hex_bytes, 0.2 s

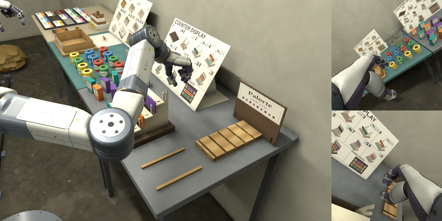R 49 462 809, 15 99 5, 84 -15 52, 22, tips 15 28 125, 24 66 126, 6 65 126, -10 40 66, -22 39 59. L -699 390 1187, 15 98 9, -84 18 -51, 76, tips 15 -1 125, 24 -92 125, 6 -92 125, -10 -40 66, -21 -39 59. Base. Camera 664, 0 59 81, 100 0 0

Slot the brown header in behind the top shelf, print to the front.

6959B38667287AF7DFC4F800800800800800800800800800800800800800800800800800800800800800359800800800800800800800800800800800800800800800800800800
